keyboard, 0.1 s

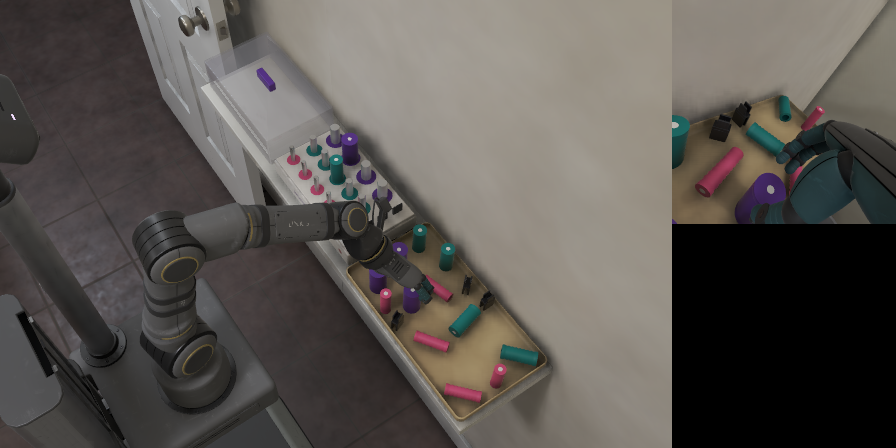R 85 1262 694, 18 97 19, 74 0 -68, 44, tips 13 11 105, 18 68 105, 3 67 105. Base. Camera 1347, -4 83 55, 100 4 0

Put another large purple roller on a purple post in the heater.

> d1 f6 x8 index 0 -2 0 middle 0 -2 1
